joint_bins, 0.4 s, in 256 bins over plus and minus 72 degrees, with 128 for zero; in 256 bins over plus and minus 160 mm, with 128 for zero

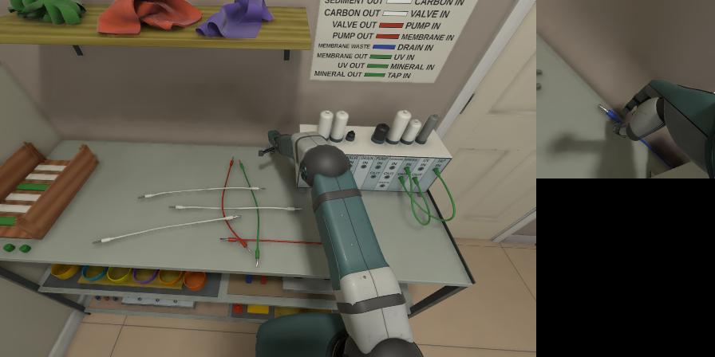R joints -13 65 62 -3 3, 837 190 850, 29 10 -95, 94 16 31, 10, tips 15 29 124, 15 65 125, 6 44 74. Torso joints 609. Base. Head 2 48. Camera 19 176 1559, 67 2 -74, 4 -100 0

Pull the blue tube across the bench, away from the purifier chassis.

128 138 109 138 128 28 128 128 128 128 128 128 128 128 128 128 128 128 128 128 128
